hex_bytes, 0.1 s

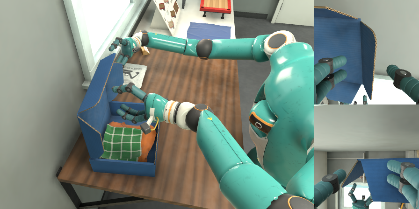R -171 535 773, -47 -14 -87, -7 99 -12, 60, tips 0 -39 145, 12 38 147, -12 38 147. L -99 472 472, -90 14 41, -13 -99 6, 59, tips 0 39 145, 12 -38 147, -12 -37 146. Base. Camera 825, 1 72 70, 100 -1 0

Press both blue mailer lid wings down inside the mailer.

7FF7FF80C80080080086D80080080080080080080080080080080080080080080086A800800800800800800800800800800800800
